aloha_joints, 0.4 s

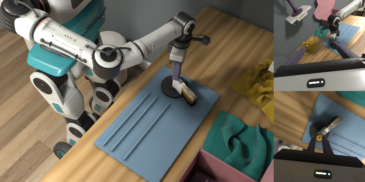R joints 76 2 -83 70 -105 91 58, 487 39 97, 0 0 -100, 15 -99 0, 25. L joints 31 57 14 131 -91 92 -9, 438 252 387, 62 -51 -60, -73 -65 -21, 128. Torso joints 384. Camera 728 -759 1041, -29 54 -79, 89 46 0
[0.543, 0.987, 0.237, 2.279, -1.587, 1.603, -0.150, 1.00, 1.327, 0.030, -1.455, 1.216, -1.837, 1.581, 1.019, 0.20, 0.384]

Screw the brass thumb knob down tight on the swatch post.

[0.543, 0.988, 0.237, 2.279, -1.587, 1.603, -0.150, 1.00, 1.287, 0.020, -1.398, 1.213, -1.899, 1.621, 1.963, 0.00, 0.384]
